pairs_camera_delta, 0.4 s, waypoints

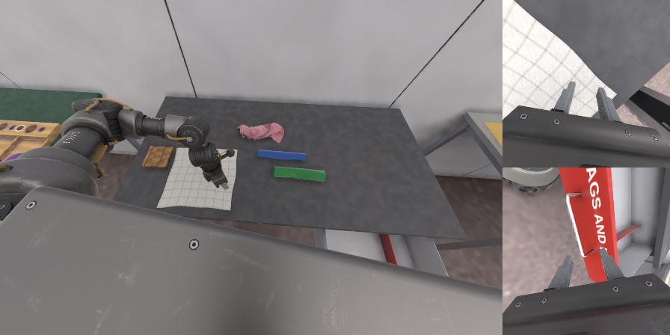R 541 644 492, 5 -17 98, 6 -98 -17, 50. L -117 64 715, 17 50 85, 44 73 -52, 40. Base. Head 12 60. Camera 1523, 0 -50 -87

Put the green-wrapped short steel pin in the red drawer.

R: position x=+36 y=-33 z=-38 rotation rx=-11.2 ry=-0.9 rz=+0.0 | L: position x=+0 y=+0 z=+0 | base forward=+0 left=+0 turn_left=+0.0
